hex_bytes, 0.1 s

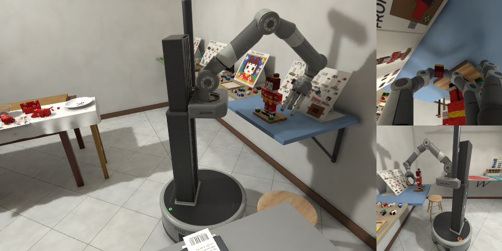R 593 580 1349, -30 94 19, -51 1 -86, 17, tips 0 -22 175, 30 102 173, 0 18 177, -30 106 171. Base. Camera 1427, -3 45 89, 100 7 0

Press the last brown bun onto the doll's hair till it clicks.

7E781F72D824818783FC2800800800800800800800800800800800800800800800
